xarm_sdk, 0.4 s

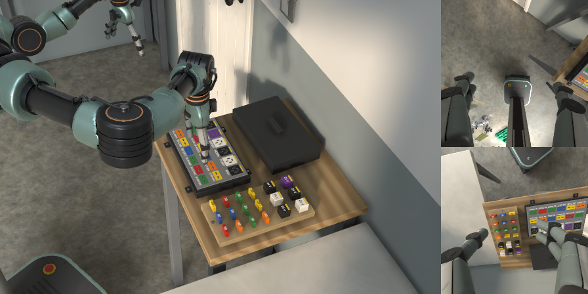R 400 -458 247, 0 -2 -100, 53 85 -2, 81, tips 0 -54 146, 12 44 146, -12 44 146. L 617 70 195, 0 0 -100, 0 -100 0, 126, tips 0 75 145, 12 -74 147, -12 -74 147. Base. Camera -318 -1155 1243, 53 46 -71, 66 -75 1
right.set_servo_cartesian([399.5, -458.2, 247.3, -178.9, 0.4, 147.9])
right.set_gripper_position(545)
right.move_thumb(0.0, -53.5, 145.5)
right.move_index(11.5, 44.4, 146.5)
right.move_middle(-11.5, 44.4, 146.5)
left.set_servo_cartesian([617.2, 69.8, 195.2, -179.9, 0.1, 0.0])
left.set_gripper_position(850)
left.move_thumb(0.0, 75.1, 145.4)
left.move_index(11.5, -74.1, 146.5)
left.move_middle(-11.5, -74.1, 146.5)
base.move(0.0, 0.0, 0.0)

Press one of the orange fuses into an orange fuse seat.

right.set_servo_cartesian([408.1, -505.8, 231.9, -179.0, -0.1, 130.3])
right.set_gripper_position(345)
right.move_thumb(0.0, -39.7, 145.6)
right.move_index(11.5, 25.8, 146.6)
right.move_middle(-11.5, 25.8, 146.6)
left.set_servo_cartesian([617.0, 69.1, 195.6, -179.9, 0.1, 0.0])
base.move(0.1, 0.1, 0.0)
